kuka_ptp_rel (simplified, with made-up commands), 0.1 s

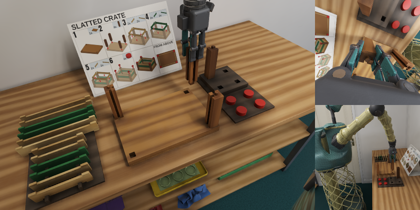R joints 134 34 20 119 111 42 -26, 637 -267 1000, 0 0 -100, -98 20 0, 31. Torso joints 753. Base. Camera 213 162 1361, 60 -37 -71, -60 -79 -9

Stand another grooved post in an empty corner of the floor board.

PTP_REL {A1 -0.20, A2 -0.30, A3 0.26, A4 -0.23, A5 0.28, A6 0.22, A7 0.97}
GRIP(0.6)
